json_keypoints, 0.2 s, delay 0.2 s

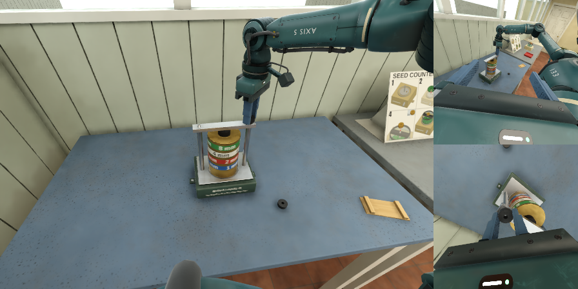R 566 -171 256, 0 0 -100, -74 67 0, 28. L 239 271 491, 50 -85 -16, -86 -50 -3, 110. Base. Head -8 40. Camera 113 -11 547, 76 -11 -64, -14 -99 0
{"right": {"points": [565.8, -170.7, 375.6, 583.4, -186.9, 255.6, 547.6, -154.6, 255.6]}, "left": {"points": [178.7, 373.3, 510.3, 182.6, 238.5, 488.8, 294.9, 303.8, 493.3]}, "base": [0.0, 0.0, 0.000], "head": [-0.139, 0.700]}

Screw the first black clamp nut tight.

{"right": {"points": [565.6, -170.4, 374.7, 586.5, -191.4, 254.8, 544.0, -151.6, 254.6]}, "left": {"points": [178.8, 372.9, 510.4, 182.6, 238.2, 488.9, 295.0, 303.4, 493.4]}, "base": [0.1, -0.1, 0.000]}
